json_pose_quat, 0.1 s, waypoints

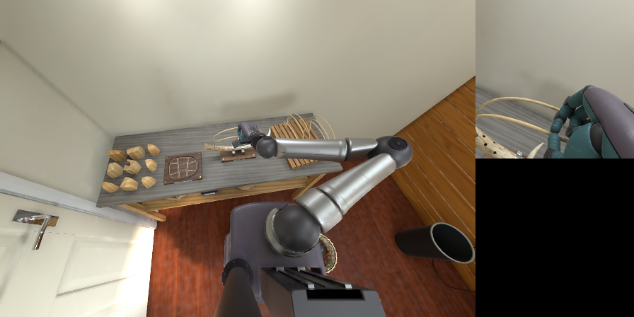R 486 145 254, 29 33 -90, 93 12 35, 0, tips 17 37 106, 20 52 108, 7 43 68, -10 42 60, -21 40 54. Base. Head 0 60. Camera 9 153 865, 50 0 -87, 0 -100 0
{"arm": {"position": [0.486, 0.145, 0.254], "rotation": [0.007, 0.623, 0.749, 0.226], "gripper": 0.000, "thumb": [0.017, 0.037, 0.106], "index": [0.020, 0.052, 0.108], "middle": [0.007, 0.043, 0.068], "ring": [-0.010, 0.042, 0.060], "little": [-0.021, 0.040, 0.054]}, "base": [0.000, 0.000, 0.000], "head": [0.001, 1.048]}

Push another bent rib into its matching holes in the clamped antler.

{"arm": {"position": [0.490, 0.147, 0.242], "thumb": [0.017, 0.039, 0.105], "index": [0.020, 0.048, 0.105], "middle": [0.007, 0.044, 0.067], "ring": [-0.010, 0.042, 0.059], "little": [-0.022, 0.041, 0.054]}, "base": [0.001, 0.000, -0.001], "head": [-0.004, 1.038]}
